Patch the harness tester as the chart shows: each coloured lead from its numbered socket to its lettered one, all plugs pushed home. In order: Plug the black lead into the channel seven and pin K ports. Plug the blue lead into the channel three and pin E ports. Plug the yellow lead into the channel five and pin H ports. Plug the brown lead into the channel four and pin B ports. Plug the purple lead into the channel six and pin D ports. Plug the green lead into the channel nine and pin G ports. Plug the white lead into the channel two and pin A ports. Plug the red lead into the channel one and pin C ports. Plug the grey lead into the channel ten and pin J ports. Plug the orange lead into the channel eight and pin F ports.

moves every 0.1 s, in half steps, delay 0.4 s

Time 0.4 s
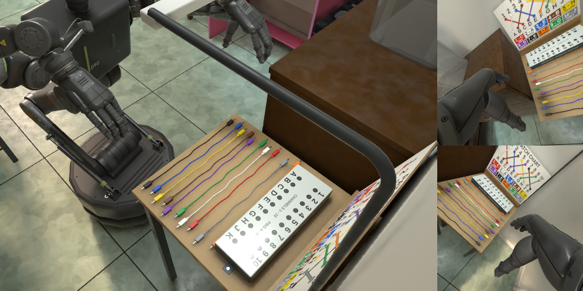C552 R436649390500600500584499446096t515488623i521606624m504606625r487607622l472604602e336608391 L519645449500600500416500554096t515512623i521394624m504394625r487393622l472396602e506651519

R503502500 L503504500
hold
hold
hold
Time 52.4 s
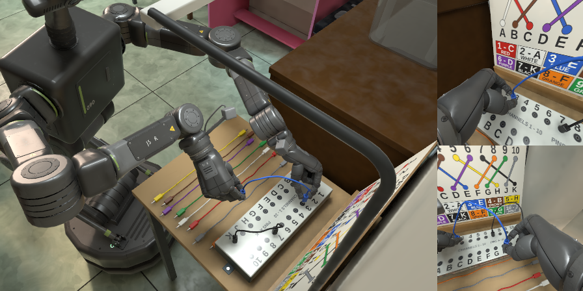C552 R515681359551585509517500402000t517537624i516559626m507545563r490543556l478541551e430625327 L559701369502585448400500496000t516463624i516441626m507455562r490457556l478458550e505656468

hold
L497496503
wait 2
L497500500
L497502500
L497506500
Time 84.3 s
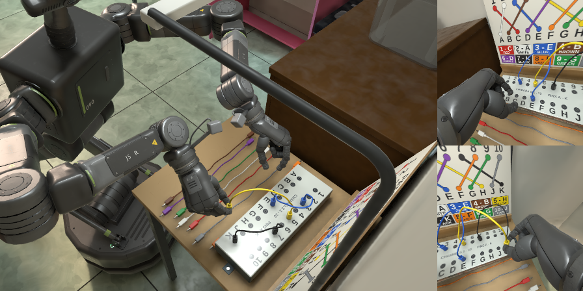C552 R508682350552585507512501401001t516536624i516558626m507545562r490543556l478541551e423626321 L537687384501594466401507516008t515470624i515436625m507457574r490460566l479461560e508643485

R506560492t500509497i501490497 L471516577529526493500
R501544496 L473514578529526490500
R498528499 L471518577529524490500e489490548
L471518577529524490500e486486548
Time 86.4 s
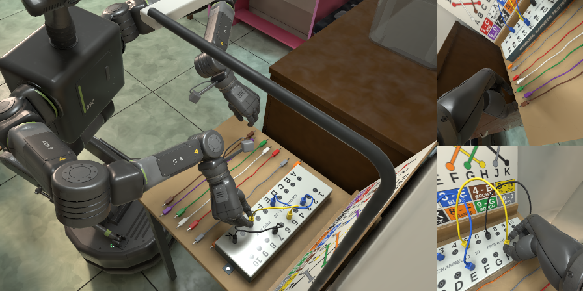C552 R521701351552585498496500400000t515537624i516559626m507545562r490543556l478541551e440635331 L522698432517597520423500564008t515470624i515436625m507457574r490460566l479461560e503637517

R497508500
R498508499
hold
Rt501510497i502489496
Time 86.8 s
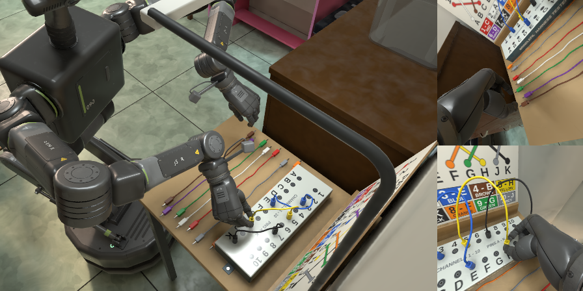C552 R522703352552585498496500400000t515537624i516559626m507545562r490543556l478541551e440636332 L522698432517597520423500564008t515470624i515436625m507457574r490460566l479461560e503637517

Rt501512496i502487495
Rt501514495i502485494
Rt502516494i503483494
R499504502t503523490i505476490
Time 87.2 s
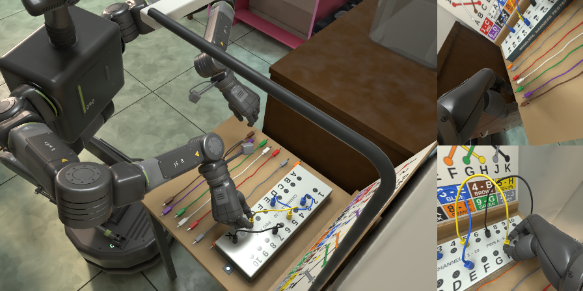C552 R521704351552585498496500400000t516537624i516559626m507545562r490543556l478541551e440637331 L522698432517597520423500564008t515470624i515436625m507457574r490460566l479461560e503637517

R499510502t503525489i505474488
R496514502i505473488
R496516502
R496518499e501524496
R498518499e499532492
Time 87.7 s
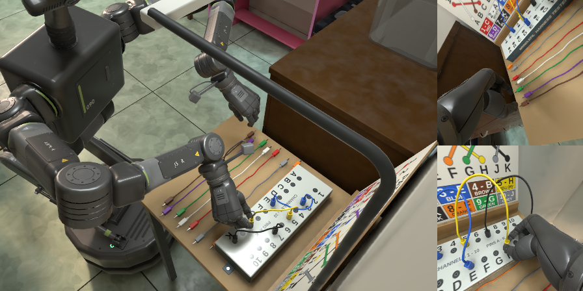C552 R522704352552585498496500400000t516537624i516558626m507545562r490543556l478541551e441637332 L522698432517597520423500564008t515470624i515436625m507457574r490460566l479461560e503637517

R501520498
R503516500
R502516501
R499516504
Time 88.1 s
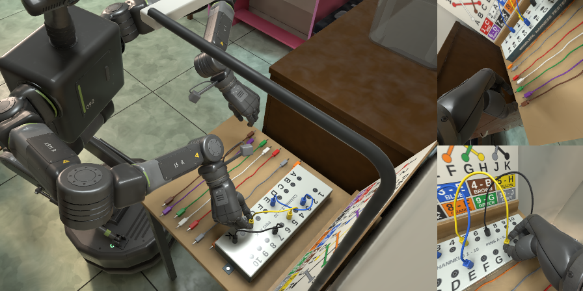C552 R521706352553585498496500400000t517538623i516558626m507545562r490543556l478541551e441639331 L522698432517597520423500564008t515470624i515436625m507457574r490460566l479461560e503637517

hold
R497510500
R497504500
R497498500
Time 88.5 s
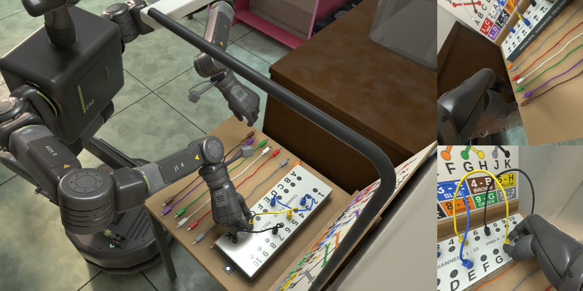C552 R522707352553585498496500400000t517538624i517558626m507545562r490543556l478541551e441642331 L522698432517597520423500564008t515470624i515436625m507457574r490460566l479461560e503638517

R499494502
hold
hold
Rt501518493i503479491
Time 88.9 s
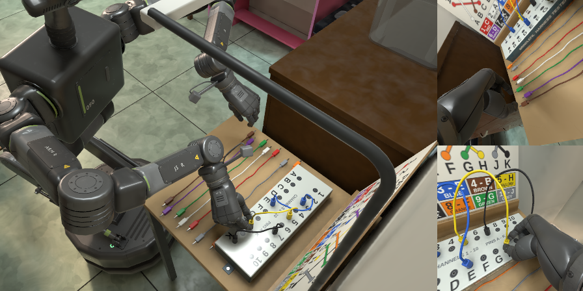C552 R521707352553585498496500400000t517538624i517558626m507545562r490543556l478541551e441642331 L522699432517597520423500564008t515470624i515436625m507457574r490460566l479461560e503638516

Rt501510496i502486495
Rt501508498i502490497
Rt501503499i501496499 L499502502505502497500
R497498500500502500500t500501500i500501500 L500506503512504492500
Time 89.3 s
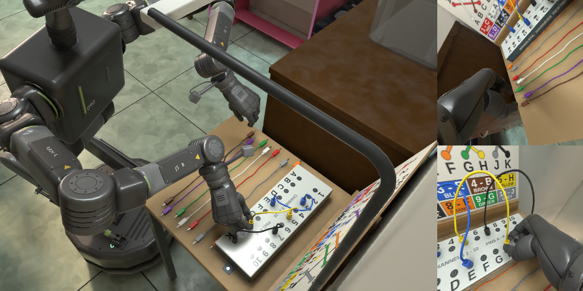C552 R521706352552585498496500400000t516538624i516558626m507545562r490543556l478541551e441642331 L522698432517597520423500564008t515470624i515436625m507457574r490460566l479461560e503638517

Rt501500500i500501500 L500512503517504485500
Rt501499500i500501500 L500516503524506481500e510490459
R498498499t501498499i500502499 L500518503528506479500e510488449
R497494500t500496499i499504499m500500502r500499501l500499501 L502516501529506477500
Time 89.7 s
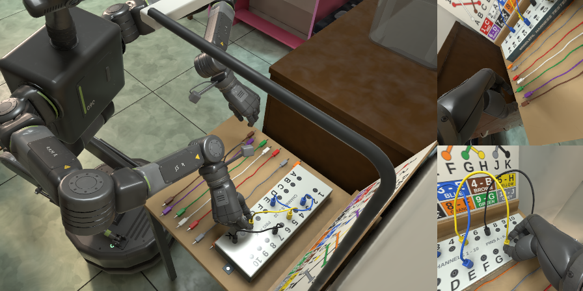C552 R521706352552585498496500400001t515536624i516559626m507545562r490543556l478541551e441642331 L522699432517596521424500565008t515470624i515436625m507457574r490460566l479461560e503638516

R491478505t499496500r500499502l501498503 L502520504528506479500
R483456512500498500500i499502500m500499507r500498506l501498505 L501520506528506479500
R474424520m500499504r500499504e485456496 L502520507529506477500
R464408528500498500500i500499500m500499507r500499507 L501520506529506477500
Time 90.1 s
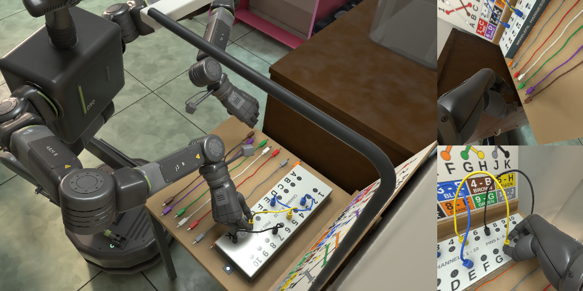C552 R521706352552585498495500400004t516535624i516561626m507545562r490543556l478541551e441642331 L524701434530589534426499567008t515470624i515436625m507457574r490460566l479461560e505636509

R456414529499496504500m500500505r500499505l500500502 L502520507528506479500
R446440528497490510500m500500505r500499503 L503520505526506480500
R438472529495480516500r500500501l500500502e478472490 L502516504522504482500e501506452
R432500530494474521500r500500501e477482487 L500510503516504487500
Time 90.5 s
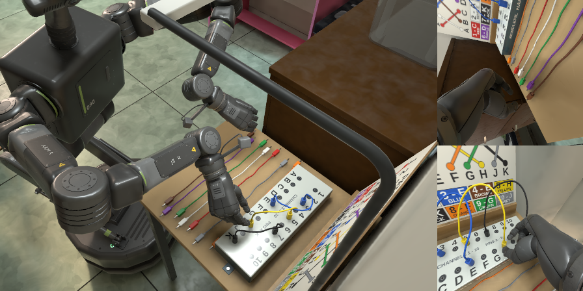C552 R519698354552585498496500400009t515531624i515565626m507544568r490541561l479539555e439637330 L525705435544575549429496570008t515470624i515436625m507457574r490460566l479461560e506636498

R426514530493472525500l500500502e479488485
R425518532493470528500e482492488 L499500502
R424516533493470528500e485492490
R424518533491470526500e491492492
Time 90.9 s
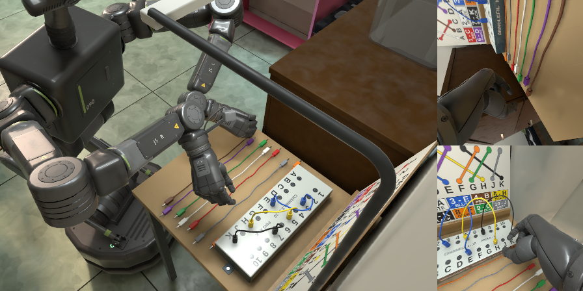C552 R508685360547588500504498400008t515531624i515564625m507543574r490540565l478539558e434629328 L526709436556557560431493572008t515470624i515436625m507457574r490460566l479461560e507638488

R425518532493470525500e490494497
R428518532494470526500e493494499
R428518532494472526500e499494504
R428518532493472525500
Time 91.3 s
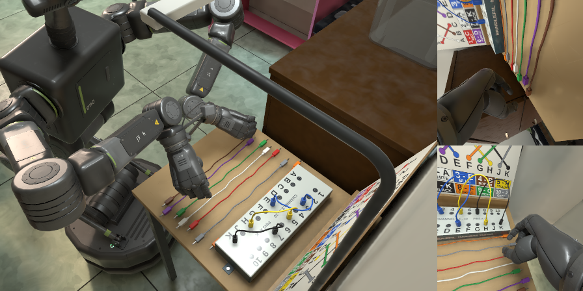C552 R492689366530595503525495403008t515531624i515564625m507543574r490540566l478539559e430626326 L526709436558554561431493572008t515470624i515436625m507457574r490460566l479461560e507638486

R440514526494476521500
R458510520495482516500
R477504512
R491500505
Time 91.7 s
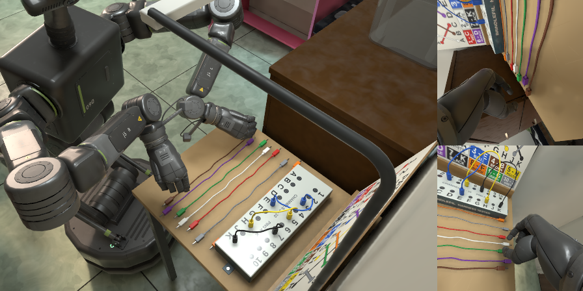C552 R479693372514599503543497410008t515531624i515564625m507543574r490540566l478539559e429625325 L526709436558554561431493572008t515470624i515436625m507457574r490460566l479461560e507638486

hold
hold
hold
L499498502
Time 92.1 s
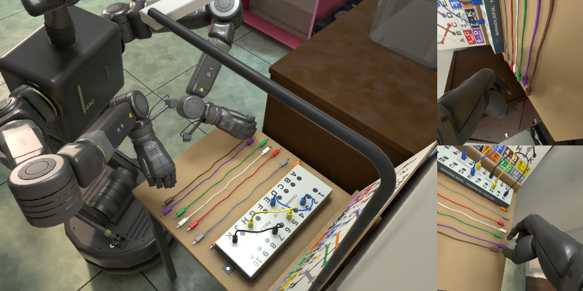C552 R467696377500600500557499418008t515531624i515564625m507543574r490540566l478539559e430625327 L526709436558554561431493572008t515470624i515436625m507457574r490460566l479461560e507638486

R500500503 L499500504
hold
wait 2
L496524502
L493546505501498498500
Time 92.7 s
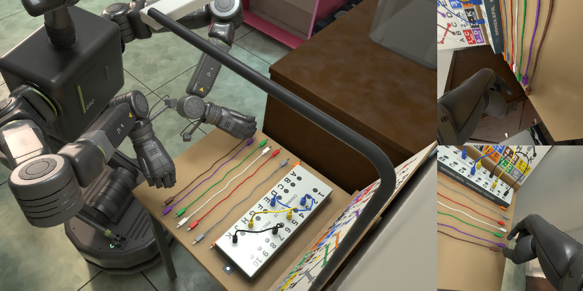C552 R467696377500600500557500418008t515531624i515564625m507543574r490540566l478539559e430625327 L526710437558554561431493572008t515470624i515436625m507457574r490460566l479461560e507638486

L493546505
L496526502
L493510505
L490502510
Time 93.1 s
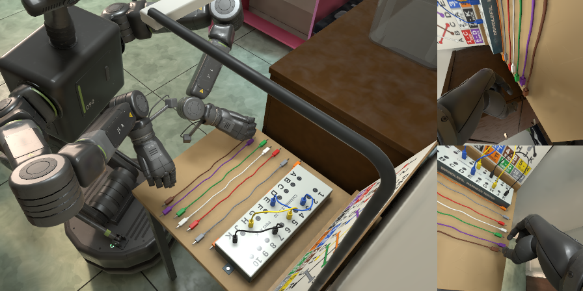C552 R467696377500600500557500418008t515531624i515564625m507543574r490540566l478539559e430625327 L526711437558554561431493572008t515470624i515436625m507457574r490460566l479461560e507639486

L486500514
L487498516i500502500
L491490511i500503500
L496478505e499482504
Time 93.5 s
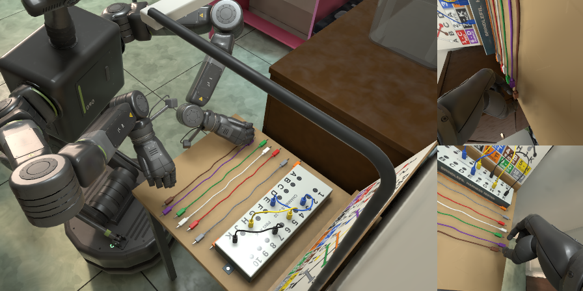C552 R467696377500600500557500418008t515531624i515564625m507543574r490540566l478539559e430625327 L525718438558553562430493572009t515470624i515435625m507457574r490460566l479461560e508644484

L504460495500488500500e498474493
L509448489500480500500
L508462491500482500500i500499500
L503484497
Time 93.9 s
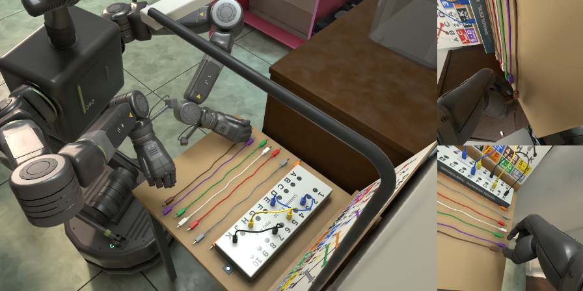C552 R467696377500600500557500418008t515531624i515564625m507543574r490540566l478539559e430625327 L523717440558553562431493572008t515470624i515437625m507457574r490460566l479461560e508644486

hold
L499498502
hold
L496512502500506500500
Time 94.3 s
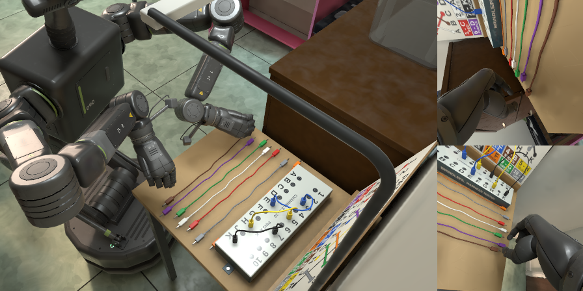C552 R467696377500600500557500418008t515531624i515564625m507543574r490540566l478539559e430625327 L524710438551554567424493564008t515470624i515437625m507457574r490460566l479461560e507640484

L495538503500514500500
L493550505500514500500
L497540503
L496522502500500500500
L493512505500494500500e501508493
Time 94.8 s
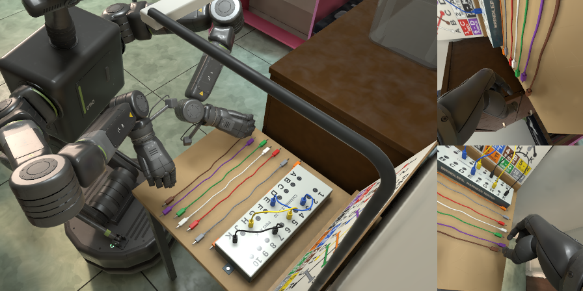C552 R467696377500600500557500418008t515531624i515564625m507543574r490540566l478539559e430625327 L524710438552553567424493565008t515470624i515437625m507457574r490460566l479461560e507640484

L491508508500488500500e500506490
L492506506498486499500
L493504505500490500500
L496500502500494500500
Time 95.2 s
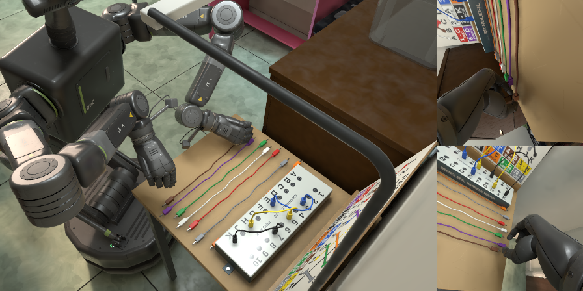C552 R467696377500600500557500418008t515531624i515564625m507543574r490540566l478539559e430625327 L524719439556553564428493569008t515470624i515437625m507457574r490460566l479461560e508646484

Li500501500
hold
hold
Lt500496500i501506500
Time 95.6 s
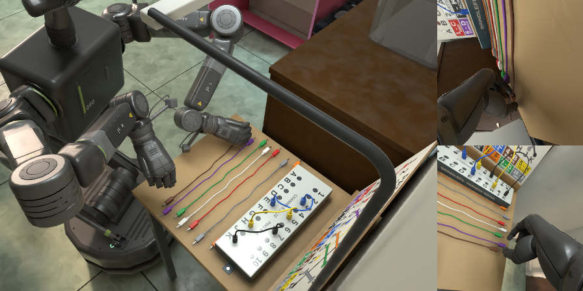C552 R467696377500600500557500418008t515531624i515564625m507543574r490540566l478539559e430625327 L522720440551553568423493563009t515470624i515436626m507457574r490460566l479461560e508647482

L500500503
Lt500496500i501507499
L499502504500498500500t500496500i501508499
L497502503t500496500i501507499
Lt500499500i500503499
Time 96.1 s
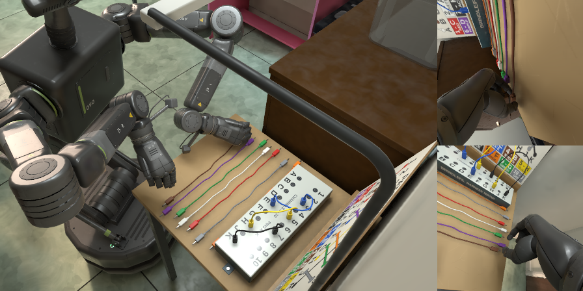C552 R467696377500600500557500418008t515531624i515564625m507543574r490540566l478539559e430625327 L522720440550553568422493562006t515468624i515437626m507457574r490460566l479461560e508648481

L497502503500500503500t501493497i502510496m500500499r500500499l500500499
L497500503t502486494i503517493m500500497r500500497l501500497
L496490502495502506500t502481493i504521491
L493478502486502511500m500500497r500500497l501499497
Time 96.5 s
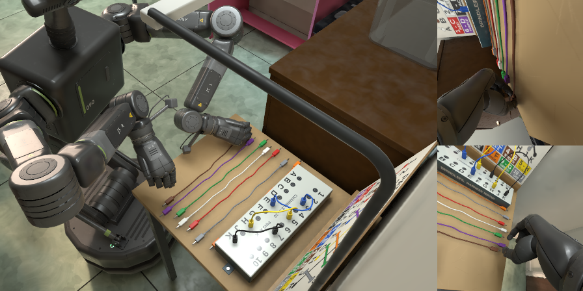C552 R467696377500600500557500418008t515531624i515564625m507543574r490540566l478539559e430625327 L522720440550553568422494562001t515465625i515441626m507457574r490460566l479461560e508648481

R499496502 L492464501476500517500t502486495i503516494m500500497r500500497l501500497
L490460500471496520500t501492497i500510496m500500497l500500498
L490466500470494522500t502494498i500508497m500500497r500500497l500500498
L491476498467494522500m500500497l500500498e495488566
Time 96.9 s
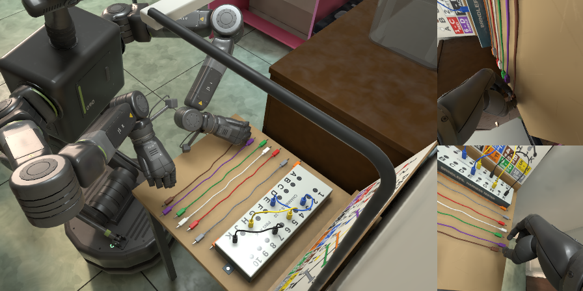C552 R467696377500600500557500418008t515531624i515564625m507543574r490540566l478539559e430625327 L522719440549556567422493563000t515464623i517443625m507457572r490460563l479461557e508647482

L494484498465494521500i501508498m500500497r500499497l500499498e492494561
R499498502499500502500 L493486497464492519500t502492498m500500497l500499498
R499502502496498505500 L493486499465492518500
R499506502493496512500 L490488500466492519500m500499498r500499498l500499499
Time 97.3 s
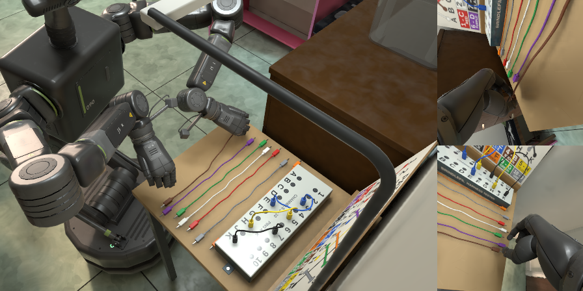C552 R467696377500600500557500418008t515531624i515564625m507543574r490540566l478539559e430625327 L520713439538575555422494562000t515465624i516443625m507456568r490460560l479460554e508643495

R500510503486494520500 L493488499466492519500
R503512505481494523500e537478543 L493488499465494521500
R503514505479492526500e540468556 L493488499465494521500m500499499r499498499l500499499
R503514505477492528500e540474556 L492488501465492518500
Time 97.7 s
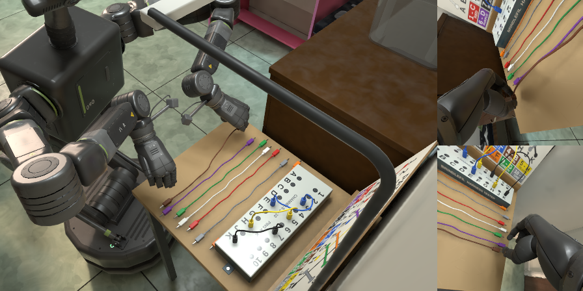C552 R467696377498600498558500418008t515531624i515564625m507543574r490540566l478539559e431625327 L518712438524590535419499559001t515465624i516443626m507456565r490459558l478459552e506643508

R502516504479492529500e539482557 L490490500465492518500
R503516503479494529500e538482562 L491490498465492521500
R503514503479494526500e537494559 L491490498465494521500
R502516504477492528500e540510553 L491488498465494518500
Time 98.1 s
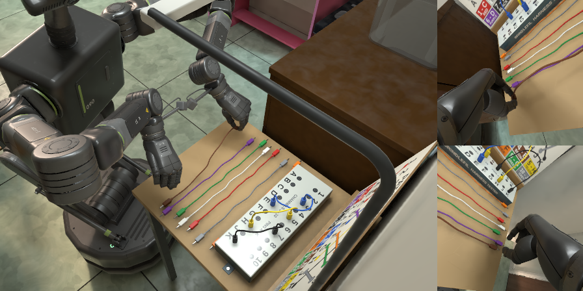C552 R467699378481597485562500421008t515531624i515564625m507543574r490540566l478539559e437621335 L516710437509599513416500555001t515465624i516443626m507455563r490457556l478458551e502645520

R500518503479492529500e538518552 L491492498466492519500
R500518503479492529500e536522547 L493490497465492521500
R500520503480492528500e535524546 L491492498465492521500
R500520503479492526500e532532544 L491492498465494518500
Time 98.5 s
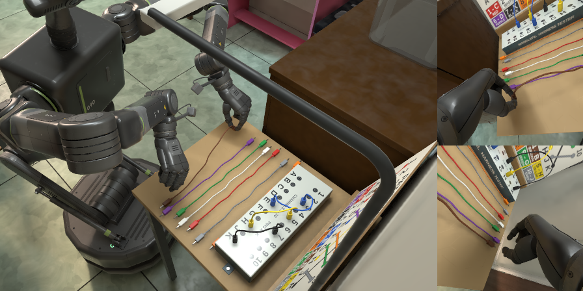C552 R468702378463588469565501424008t515531624i515564625m507543574r490540566l478539559e445618347 L514708436495599488413502550001t515465624i516443626m507454563r490457556l478458551e498649531

R502520501479492526500e531544538 L491494498473494514500
R502516501479492526500e527552527 L494492498481496510500
R497516500484494523500e520546519 L494498498489498507500
R497510500490496515500e513532513
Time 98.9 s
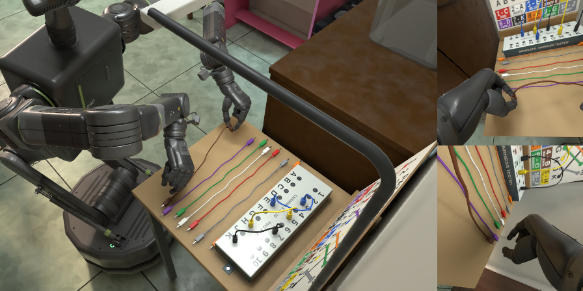C552 R468706378448573454569504428008t515531624i515564625m507543574r490540566l478539559e453622357 L512707435483592464411501545001t515465624i516443626m507454563r490457556l478458551e492652540

R498504499494498508500e506516508 L497498500
hold
hold
hold
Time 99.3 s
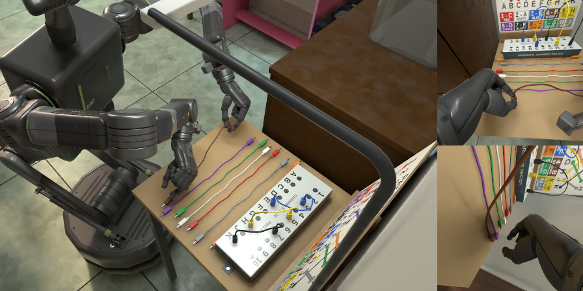C552 R468709378439556443571507430008t515531624i515564625m507543574r490540566l478539559e458632363 L511706434478585453410500543001t515465624i516443626m507454563r490457556l478458551e488654545

L498498499
hold
hold
R497498497 L498496496
hold
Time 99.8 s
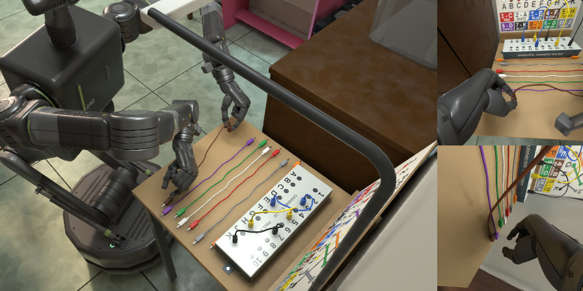C552 R468709378438553442572507431008t515531624i515564625m507543574r490540566l478539559e459634364 L511706434478585453410500543001t515465624i516443626m507454563r490457556l478458551e488654545

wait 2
R495526496501496498500e503528493
R493550497501492498500e508550494
R493550497500492500500e508550496
R496532499
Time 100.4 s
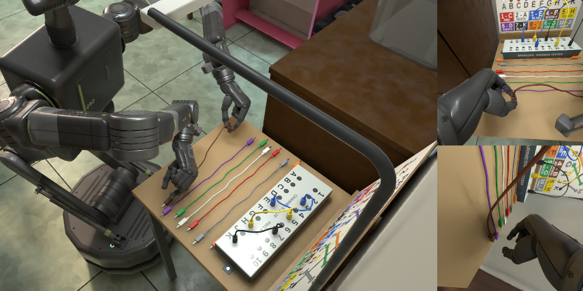C552 R468709378438553442572507431008t515531624i515564625m507543574r490540566l478539559e459634364 L512706434478585453409500543001t515465624i516443626m507454563r490457556l478458551e488654544

R495518503500496500500
R489510507500496500500
R488506508500494500500
R491506505501494498500
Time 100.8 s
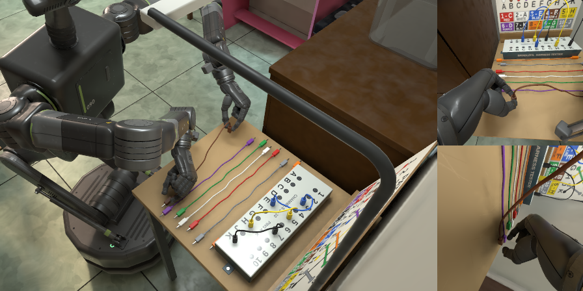C552 R467717377441554440574507433008t515531624i515564625m507543574r490540566l478539559e460641363 L512706434478585453410500543001t515465624i516443626m507454563r490457556l478458551e488654544

hold
hold
R497500500i500499500
hold
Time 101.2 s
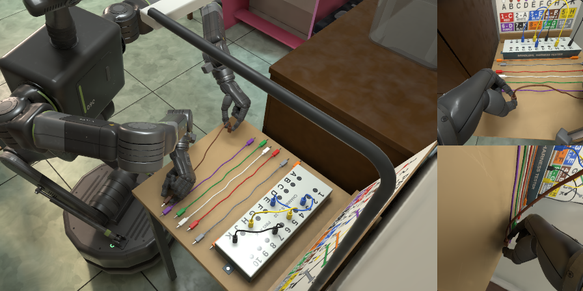C552 R466720378443553438576507436008t515531624i515564625m507543574r490540566l478539559e461643364 L511706434478585453410500543001t515465624i516443626m507454563r490457556l478458551e488654544

hold
Rt500504501i501494500
R497500500500502500500
Rt500504500i501493499
Rt500506499i501492499
Rt500506500i501492500
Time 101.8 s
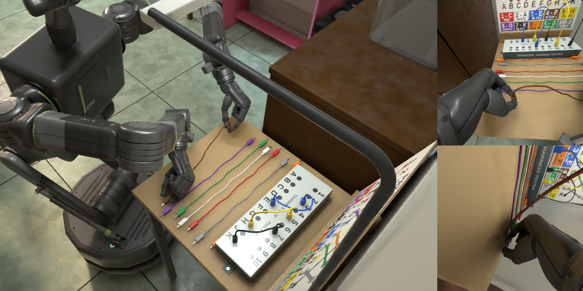C552 R465720379444554437577507437008t515531624i515564626m507543574r490540566l478539559e461644364 L512706434478585453410500543001t515465624i516443626m507454563r490457556l478458551e488654544

Rt500503499i501495498
Rt501510496i502488495m500500498r500500498l501500499
R497500497503500500500t502517493i504481491m500500497r500500497l501500497
R497490500508500496500t502519492i504479491m500500497
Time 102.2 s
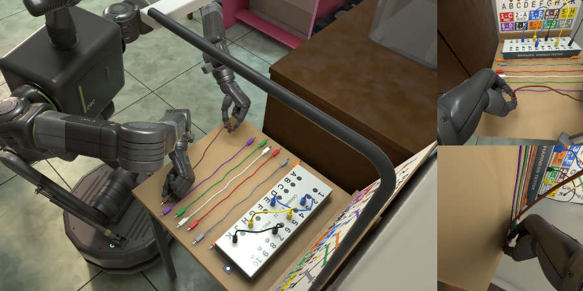C552 R466720379444553437577506436001t515535625i515560626m507543574r490540566l478539559e461644364 L512706434478585453410500543001t515465624i516443626m507454563r490457556l478458551e488654544

R497478503513500490500t502519493m500500497r500500497l501500497e490470481
R505464504520502482500m500500497r500500497e484442479 L501494493500498500500
R513454500523506475500t502512496i501485495m500500497r500500497l501501498e476424475 L506488487500494500500
R526456493524510471500t502507498i500490497m500500497r500500497l500500498e472438467 L515482479500492500500
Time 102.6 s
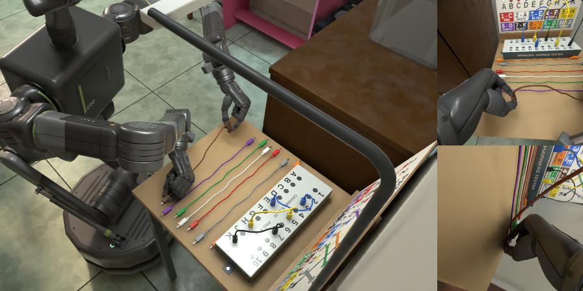C552 R465720379444554437577506436000t515537624i516558626m507544572r490540564l479539557e461644364 L512706434478585453410500543001t515465624i516443626m507454563r490457556l478458551e488654544

R537460486521514468500m500500497l500500498e472458462 L521476471501490498500
R544464481518516468500m500500497r500501497l500500498e473474460 L524476468501488498500
R544464481518518468500m500500497l500501498e473478463 L524476468500488500500
R542466483518518468500e472478462 L522476469500488500500
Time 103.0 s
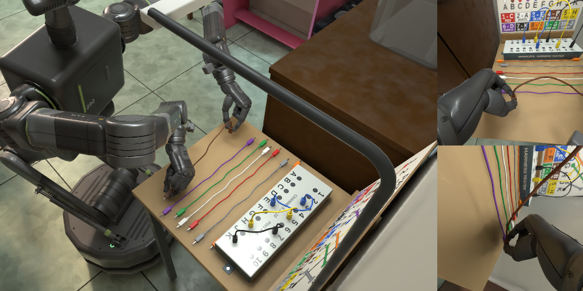C552 R468714380451570447576505436000t515537624i517558626m507544568r490540561l479540555e458634360 L513704432479585452408500540001t515465624i516443626m507454563r490457556l478458551e489654543

R542466483517516467500t502509497m500501498r499501499l500501499 L521476468500488500500
R545464483517516467500 L521472468500488497500
R542468483517516467500 L522476469501488498500
R542468483517516467500r500501499l500501499 L522476469500488500500
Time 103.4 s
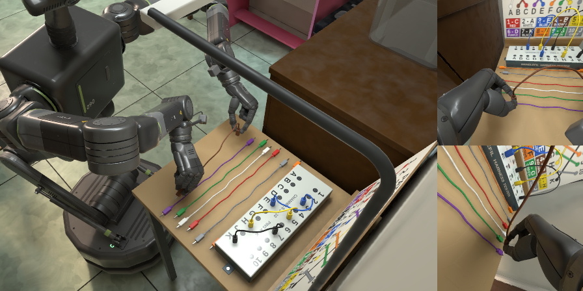C552 R477707377463585463568498427000t515536624i517558626m507544564r491541558l479540552e452626352 L518700426482585451406499533001t515465624i516443626m507454563r490457556l478458551e494653537

R542468483517516467500 L522476469500488500500
R542466483517516467500 L522474466498488499500e519486461
R541468482517516467500 L522474466498488499500t503492498
R542468483519516467500e479496478 L522476469500488500500
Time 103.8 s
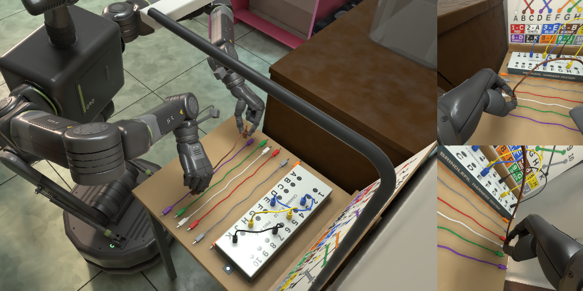C552 R487701374481595477558492419000t516536624i517558626m507545563r490541557l478541552e446623345 L523695419487585450403500525001t515465624i516443626m507454563r490457556l478458551e498651530

R542468483518516468500 L522476469501488498500
R541468484517516467500 L522474469501488498500
R541472484517518467500 L521476468500488500500
R544470484517518467500e492518481 L522474469500488500500
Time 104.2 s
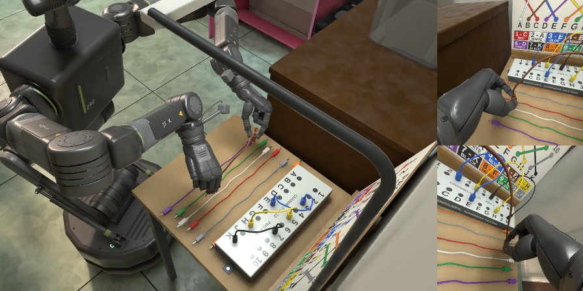C552 R497695371502599490546490412000t516536624i517558626m507545563r490542556l478542551e442623339 L529691413491585448401500516001t516465624i516443626m507454563r490457556l478458551e502649522

R542470483517516467500 L522474469500488500500
R541470484517516467500 L522474469500488500500t500492498i501508497
R540470486518516468500 L524476468498488499500e507482457
R532476490514514473500 L530482463500490497500
